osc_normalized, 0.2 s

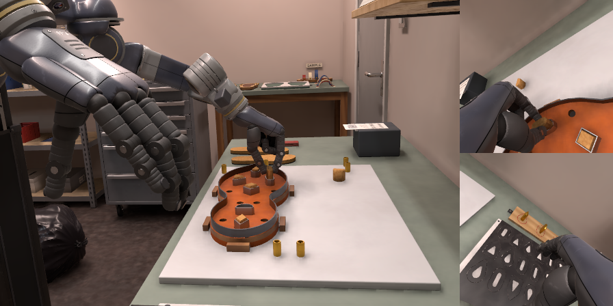R 417 -443 215, 0 0 -100, 100 0 0, 96, tips 15 -12 123, 21 106 124, 4 106 125, -13 107 122, -28 104 102. L 481 123 65, 4 1 -100, -96 -26 -4, 0, tips 15 -36 124, 16 -58 125, 7 -45 63, -10 -43 56, -22 -42 51. Base. Camera 593 -780 331, -20 95 -24, 98 20 -6

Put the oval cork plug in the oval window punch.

[0.000, 0.000, 0.000, 0.000, 0.000, 0.000, -1.00, 0.000, 0.000, 0.000, 0.000, 0.000, 0.000, 0.000, 0.000, 0.000, 0.000, 0.000, 0.000, 0.000, 0.000, 0.000, 0.000, 0.000, -0.007, 0.000, 0.000, 0.000, 1.00, 0.000, 0.000, 0.000, 0.000, 0.000, 0.000, 0.000, 0.000, 0.000, 0.000, 0.000, 0.000, 0.000, 0.000, 0.000, 0.000, 0.000, 0.000]
